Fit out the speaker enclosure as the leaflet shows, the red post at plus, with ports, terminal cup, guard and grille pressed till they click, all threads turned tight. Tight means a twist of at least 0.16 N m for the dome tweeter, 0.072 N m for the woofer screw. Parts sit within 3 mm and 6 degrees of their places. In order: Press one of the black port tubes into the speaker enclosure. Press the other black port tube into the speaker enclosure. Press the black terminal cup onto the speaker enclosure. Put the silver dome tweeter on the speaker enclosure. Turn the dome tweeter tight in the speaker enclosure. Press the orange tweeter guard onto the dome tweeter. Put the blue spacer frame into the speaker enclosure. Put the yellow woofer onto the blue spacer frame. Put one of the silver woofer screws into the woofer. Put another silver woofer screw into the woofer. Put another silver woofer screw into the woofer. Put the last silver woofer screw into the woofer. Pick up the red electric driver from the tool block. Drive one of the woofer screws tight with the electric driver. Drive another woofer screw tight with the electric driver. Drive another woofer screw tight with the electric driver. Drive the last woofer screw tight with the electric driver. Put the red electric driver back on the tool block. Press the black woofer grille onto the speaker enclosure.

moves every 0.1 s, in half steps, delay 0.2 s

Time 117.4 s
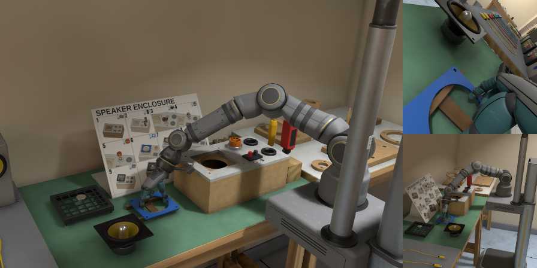C522 R469677530500600500419500441049t514495604i513576606m505537562e558593547

Rt501490497
Rt502491497i500508499
hold
Rt502492498i500507499
Rt500493498
Ri499506499
hold
Rt500494498
Rt500495499i500505499
Rt500496499
hold
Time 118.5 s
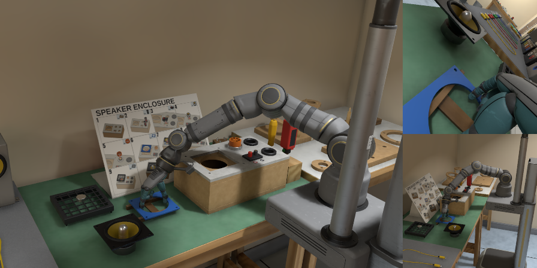C522 R469677530500600500419500441048t516496604i513577606m505537562e558593547

hold
Rt500496499i499503499
Ri499503500
Rt500497500
Ri500502500
hold
Rt500498499
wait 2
Rt501498499
hold
Rt501500500
Rt500501500
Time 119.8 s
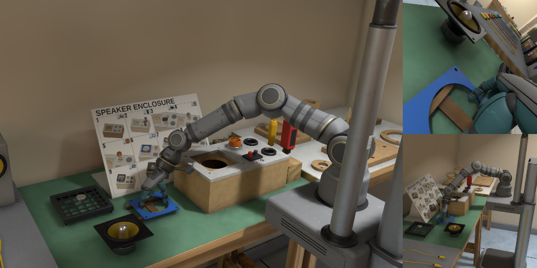C522 R469677530500600500419500441048t516496604i513577606m505537562e558593547

Ri501501500
Rt500499500
Rt497496501i500506500
Rt496495501i499508499
Rt496495499i499509498
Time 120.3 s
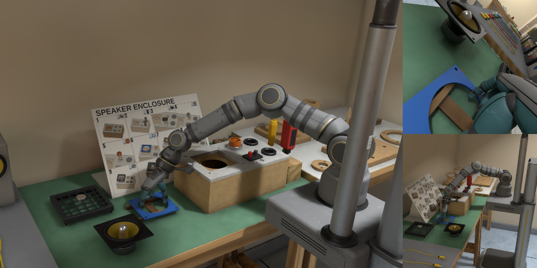C522 R469677530500600500419500441048t517497604i514578606m505537562e558593547

Rt497493498i499510497
R502498501t498491498i499510497
Rt499490497i500511496
Rt500489497i500513496
Rt500488495i500514495
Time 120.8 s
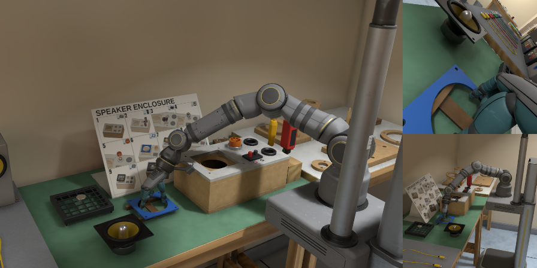C522 R469677530500600500419500441047t512498606i513580606m505537562e558593547

Rt501486495i500514495
Rt501484494i500515494
Rt501484495i500515494
Rt501484495i500516493
Ri500517493
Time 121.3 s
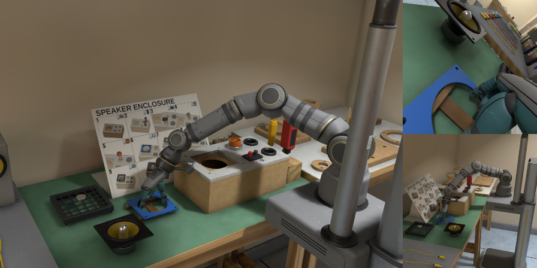C522 R469677530500600500419500441047t513500604i513581606m505537562e558593547

Ri500518493
Ri500519492
Rt501484496i500520492
Ri500521491
hold
Ri499522490
